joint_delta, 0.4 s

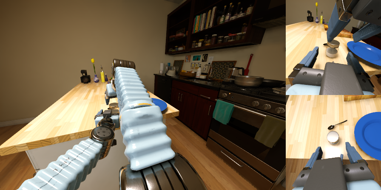R joints 70 -33 25 85 8 68 -11, 336 -460 1003, 55 -40 -73, -59 -81 0, 78. L joints -69 41 5 80 -118 21 111, 346 -433 944, 54 -84 -7, -84 -55 0, 94. Torso joints 242. Camera 10 -87 1190, 39 -86 -32, -91 -41 0

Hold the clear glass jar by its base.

R500500500500500500500499 L514568505431480492506500
